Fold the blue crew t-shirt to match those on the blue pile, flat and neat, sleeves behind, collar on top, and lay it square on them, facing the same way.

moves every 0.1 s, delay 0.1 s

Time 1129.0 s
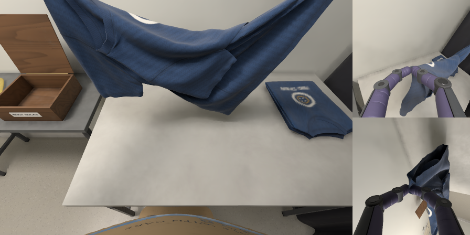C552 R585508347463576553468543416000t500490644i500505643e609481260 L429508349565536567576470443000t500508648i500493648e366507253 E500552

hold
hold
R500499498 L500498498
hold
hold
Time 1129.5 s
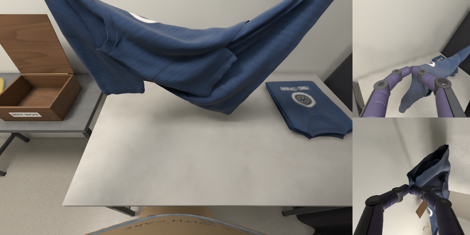C552 R585507347463576553468543416000t500490644i500505643e608481260 L429508349565536567576470443000t500508648i500493648e366507253 E500552

hold
hold
hold
hold
E500487
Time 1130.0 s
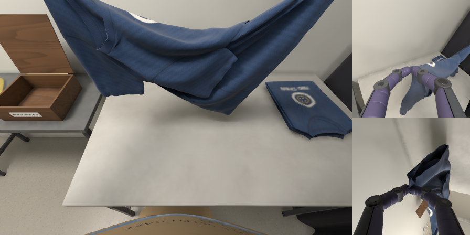C552 R585508347463576553468543416000t500490644i500505643e608481260 L429508348565536567576470443000t500508648i500493648e366507253 E500552

E500463
E500436
E500423
E500433
hold
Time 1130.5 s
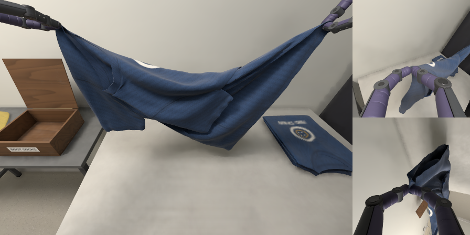C538 R585513344463576553467543416000t500490644i500505643e608486256 L429513345565536567576470443000t500508648i500493648e366513250 E500537

hold
hold
hold
hold
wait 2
R501504492499499500500 L501502495
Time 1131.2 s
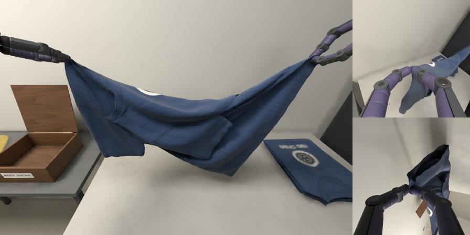C532 R585515343463576553467543416000t500490644i500505643e608489255 L429516345565536567576470443000t500508648i500493648e366515249 E500532

R502509486498498499500 L502505491
R502511482497498499500 L502506488
R502512481497498499500 L502506488
R502514481496498499500 L502508488
R502514480496497499500 L502508487
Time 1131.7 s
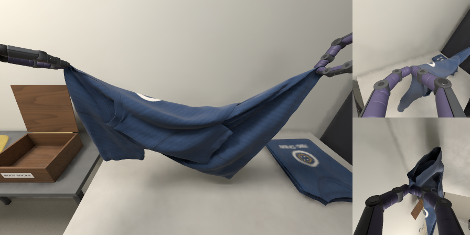C532 R586520337463579550470541414000t500490644i500505643e613491252 L430519341565536567576470443000t500508648i500493648e364518247 E500532

R502515479496497498500 L502509486
R503515478495497498500e509504490 L502509485
R503516477495497499500 L503509485
R503517476495497499500 L503510485
R502518478495496498500 L503511486
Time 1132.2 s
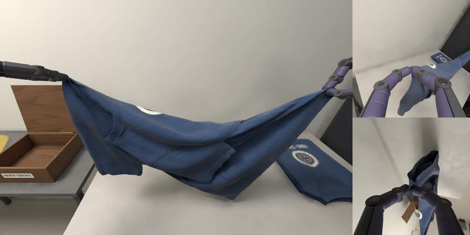C532 R587530325463583541476534409000t500490644i500505643e620494247 L431525334565536567576470443000t500508648i500493648e361524243 E500532

R502520484495496498500 L503511488
R502522501497497497500 L503512495499500500500
R503524516499498496500 L504514502498500500500
R502525525500498496500 L505515506498500501500
R502525527500499496500 L505515506498499501500
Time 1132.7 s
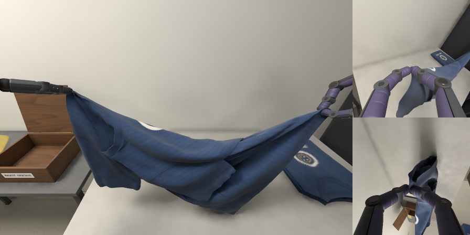C532 R588543325466587534483530406000t500490644i500505643e623498248 L433532332565537567576469443000t500508648i500493648e359528241 E500532

R503526526500499496500 L504514505498499500500
R503526526501499496500 L504514505498499500500
R503526526501498496500 L505514505
R503526527501498496500e490512528 L505514505498499501500
R502527528501499496500e490516529 L505515505
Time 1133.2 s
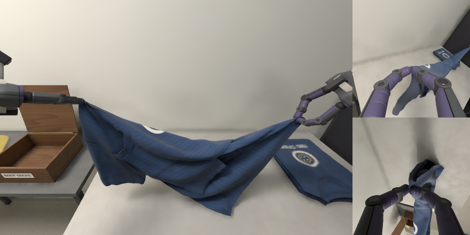C532 R589557339471590533488530406000t500490644i500505643e619501260 L435541335563540566577468446000t500508648i500493648e360528244 E500532

R502528527501499496500e489515527 L504513506498499500500
R501530524502499496500e492517525 L504509504
R499531521502499497500e494520522 L502505503
R499532518502500497500 L502503502500500501500
R499532518502500497500 L501502502499499501500
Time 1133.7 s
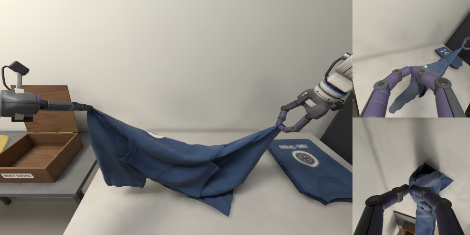C532 R590572351476591533492532406000t500490644i500505643e614510273 L437547338562542566578467447000t500508648i500493648e361527246 E500532

R499532518 L501502503
R499531518502499498500 L502503503
R499531518 L502503502499500500500
R499529517502500498500 L501502502
R499528516502500497500 L501502502499499500500
